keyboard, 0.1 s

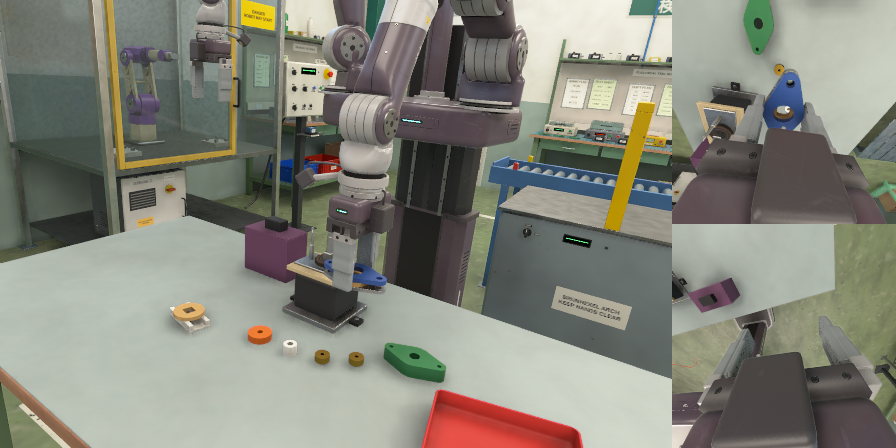R -295 68 1121, -1 100 1, -77 -1 63, 94. L 47 277 610, 0 100 1, -56 1 -83, 53. Base. Camera 438, 2 31 95, 100 -7 0

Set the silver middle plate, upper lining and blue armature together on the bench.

L> d4 f14 s18 x13
